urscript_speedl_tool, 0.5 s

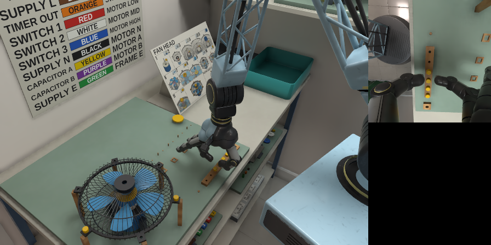R 116 697 661, 0 100 0, -82 0 58, 20, tips 0 -23 158, 30 125 157, 0 20 160, -30 123 159. Base. Camera 763, 1 63 78, 100 -2 0

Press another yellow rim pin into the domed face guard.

speedl(in_tool([0.000, 0.000, 0.051, 0.00, 0.00, 0.00]), a=5)
rq_move(222)
set_thumb([0.000, 0.000, 0.000])
set_index([0.000, 0.000, 0.000])
set_middle([0.000, 0.000, 0.000])
set_ring([0.000, 0.000, 0.000])
set_base([0.000, 0.000, 0.000])
